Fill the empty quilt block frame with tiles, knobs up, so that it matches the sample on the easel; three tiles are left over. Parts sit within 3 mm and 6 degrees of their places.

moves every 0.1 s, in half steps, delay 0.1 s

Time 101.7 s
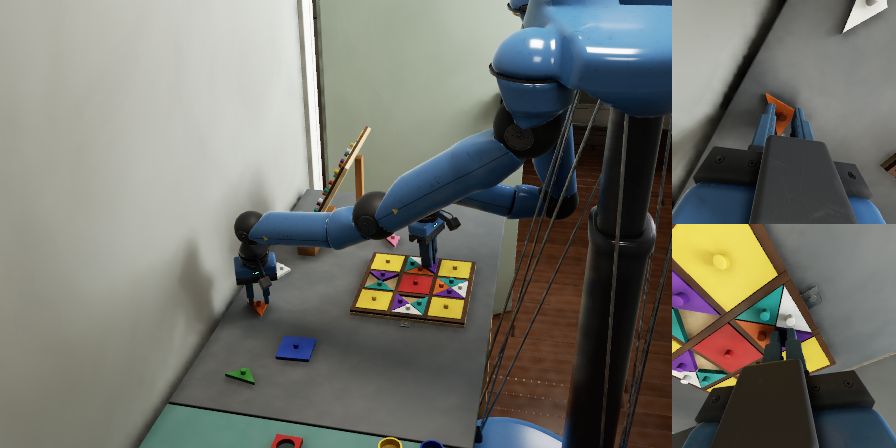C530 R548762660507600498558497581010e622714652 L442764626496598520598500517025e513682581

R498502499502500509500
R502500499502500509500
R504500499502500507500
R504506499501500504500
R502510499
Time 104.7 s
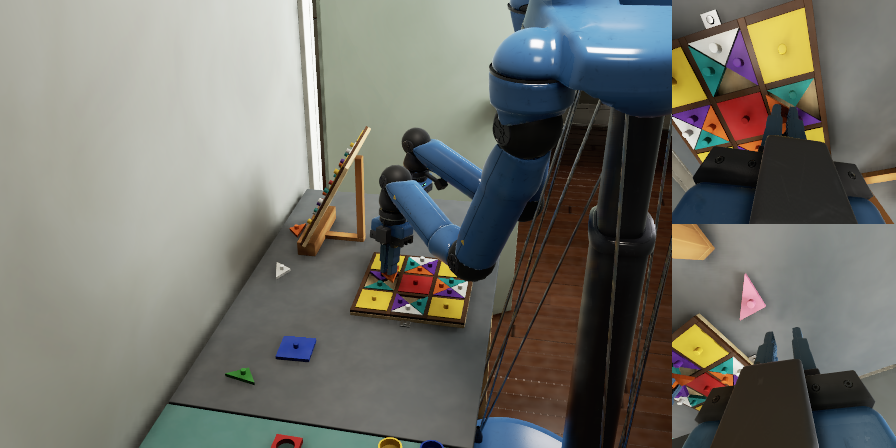C530 R543754703500600499558501581025e603716655 L521757643492598483421504562010e561709581

hold
L500502500
hold
hold
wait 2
L500504500501500498500
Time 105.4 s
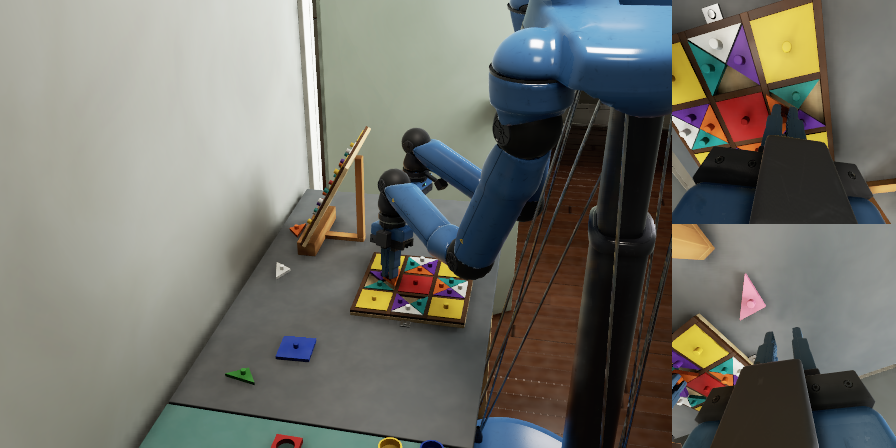C530 R543755703500600500558500581025e603716655 L522759643494598482421506560010e561709582

L498508499
L498508499
L501508498
L496504499
L493500502
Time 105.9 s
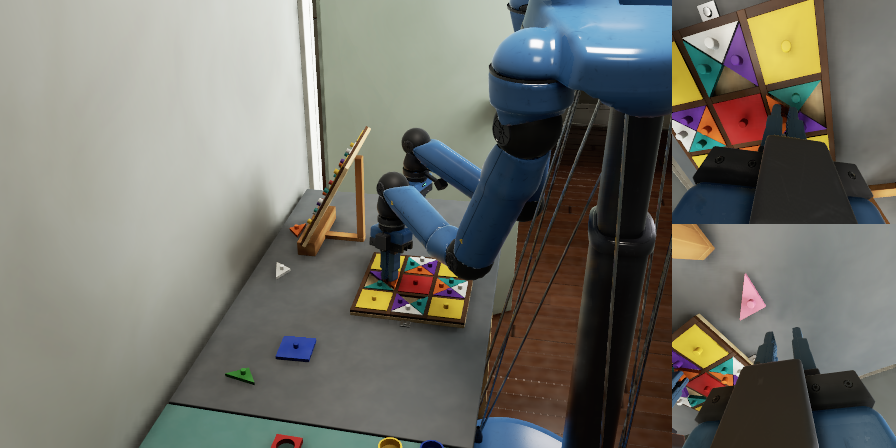C530 R543755703500600499558500581025e603716655 L522761643494598482421507560010e560709582

L495500503501500504500
L498502499502500509500
L502502499504500509500
L504502499502500509500
L505506497
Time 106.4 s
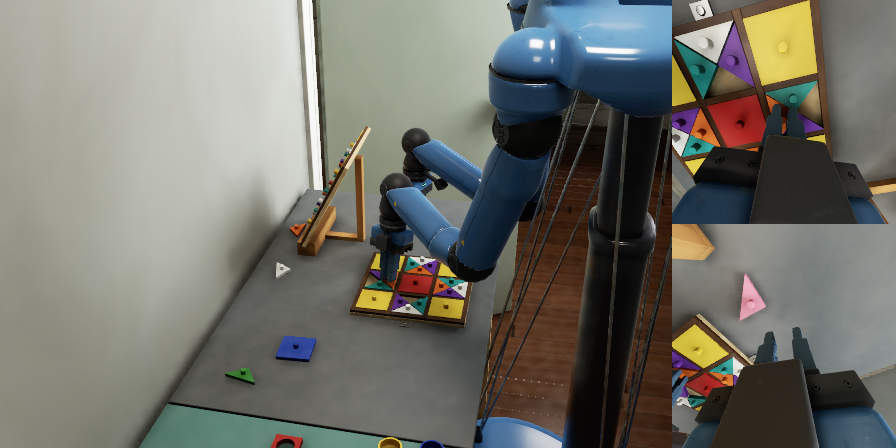C530 R543755703500600499558500581025e603716655 L521761643489598484420501560010e562709581

L504508499
L502506501
L502504499
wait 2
R500500500 L502500499501500498515
L502500499501500498508
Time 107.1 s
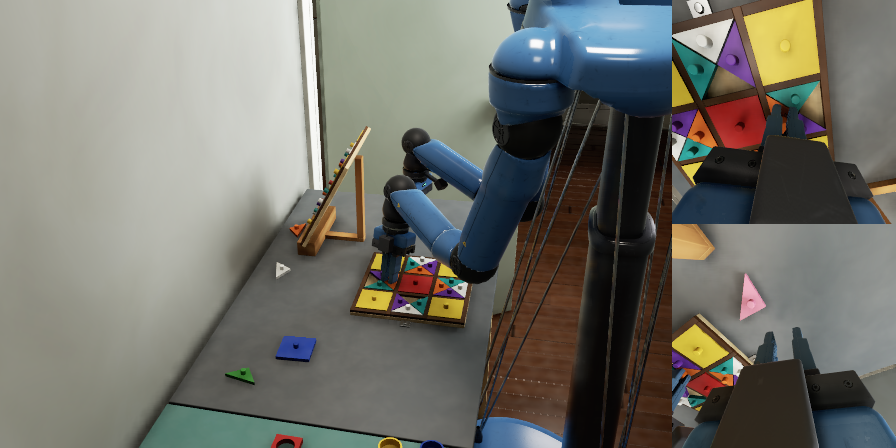C530 R543755703500600500558500581025e603716655 L521762643487598484420499561010e562710580

R499500498
R497500495502500501500 L502498501
R495500495 L500496500
R493498494 L500494500
R491498494499502502500 L500484500
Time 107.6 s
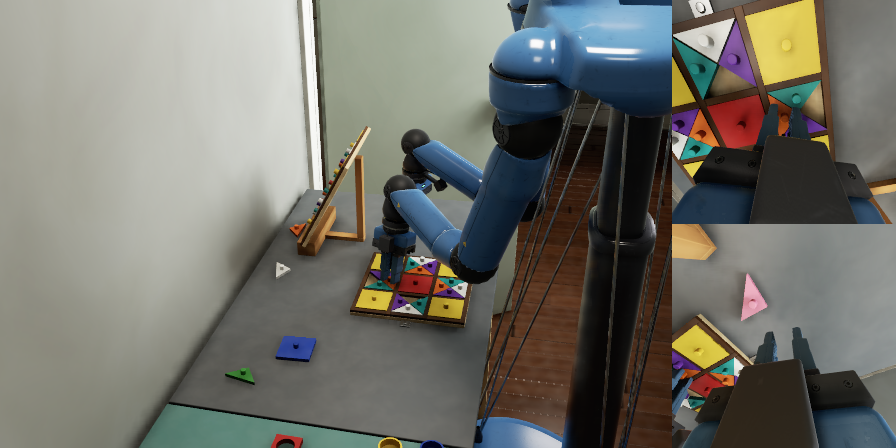C530 R542755702500600500558500581025e603716654 L522762643488598484420500561018e563710580

R492500492 L499474498500500500507
R489500487501502502500 L495468486
R481500478503502503500 L493468471
R471500469503504503500 L488480451503500497500
R459500458505506505500 L481492431505500495500
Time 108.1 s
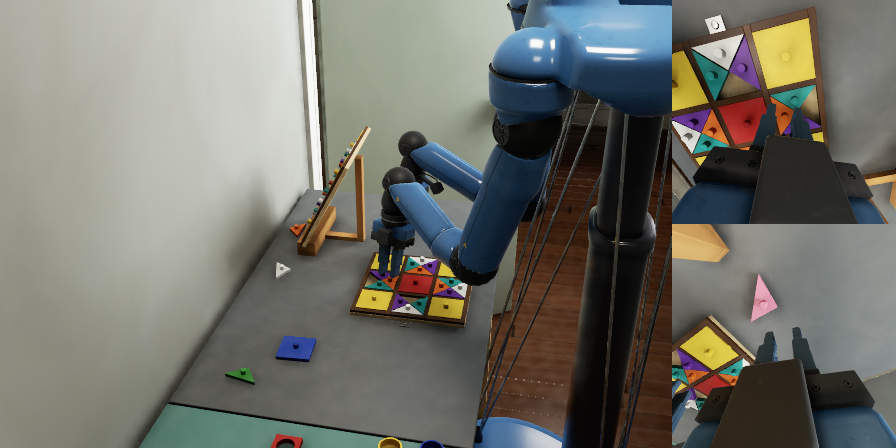C530 R538755698498600501560500580025e604716654 L521755640488598484420500561025e563711578

R438500438506510510500 L475498408505500495500
R422502421509512513500 L471502393505500495500
R415502415511512513500 L470502388505500495500
R413502417512514516500 L468500388505500495500
R407502421512518516500 L468500388505500495500
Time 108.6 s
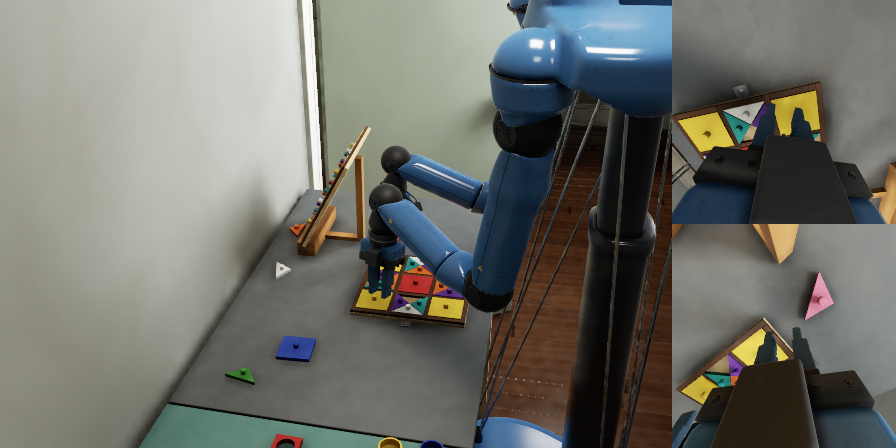C530 R520755680490599510567499574025e601716655 L514754614493599490420500561025e568715560

R404502427513520514500 L470500388505500495500
R396504439510522511500 L469500390505500495500
R388504454506524508500 L467500392505500495500
R383504467501524502500 L472500404505500495500
R381506479496520499500 L477502422503500497500
